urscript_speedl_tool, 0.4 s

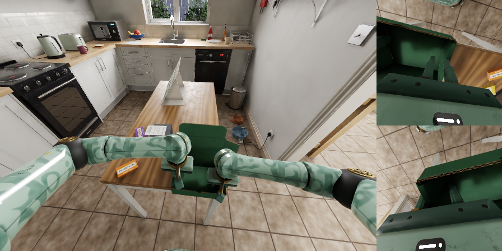R 132 571 223, 2 100 5, -99 1 13, 41. L -40 512 247, -1 100 6, -99 -2 11, 22. Base. Camera 596, 0 68 73, 100 0 0

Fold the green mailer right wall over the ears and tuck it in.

speedl(in_tool([-0.004, 0.000, 0.024, 0.00, 0.00, 0.00]), a=5) # right
rq_move(162) # right
speedl(in_tool([0.000, 0.000, 0.000, 0.00, 0.00, 0.00]), a=5) # left
rq_move(203) # left
set_base([0.000, 0.000, 0.000])
